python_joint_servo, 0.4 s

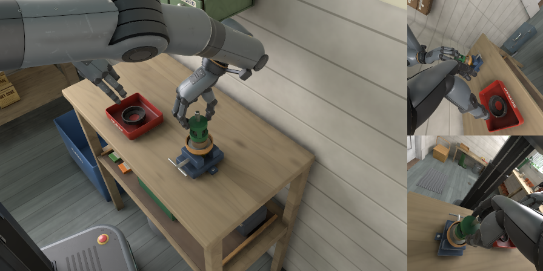R joints 85 23 -126 46 -33 87 26, 518 -96 160, -1 -6 -100, -100 9 0, 41, tips 17 17 124, 26 76 124, 6 72 125, -14 43 56. L joints -16 53 -20 134 -139 51 147, 342 120 169, 30 14 -94, -41 91 1, 86, tips 17 5 124, 28 -98 125, 6 -98 124, -13 -40 66. Torso joints 809. Base. Camera 283 -704 788, 26 63 -73, 91 -42 -4
right.servo_j([1.487, 0.404, -2.201, 0.800, -0.575, 1.517, 0.452])
right.gripper.move(0.041)
right.move_thumb(0.017, 0.017, 0.124)
right.move_index(0.026, 0.076, 0.124)
right.move_middle(0.006, 0.072, 0.125)
right.move_ring(-0.014, 0.043, 0.056)
left.servo_j([-0.282, 0.926, -0.357, 2.339, -2.427, 0.884, 2.568])
left.gripper.move(0.086)
left.move_thumb(0.017, 0.005, 0.124)
left.move_index(0.028, -0.098, 0.125)
left.move_middle(0.006, -0.098, 0.124)
left.move_ring(-0.013, -0.040, 0.066)
torso.move(0.809)
base.move(0.000, 0.000, 0.000)

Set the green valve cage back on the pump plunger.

right.servo_j([1.484, 0.415, -2.196, 0.811, -0.572, 1.510, 0.451])
right.gripper.move(0.045)
right.move_thumb(0.016, 0.014, 0.124)
right.move_index(0.026, 0.078, 0.124)
right.move_middle(0.006, 0.074, 0.125)
left.servo_j([-0.282, 0.926, -0.356, 2.340, -2.427, 0.885, 2.569])
left.gripper.move(0.087)
left.move_index(0.029, -0.098, 0.125)
left.move_middle(0.006, -0.099, 0.124)
left.move_ring(-0.013, -0.040, 0.067)
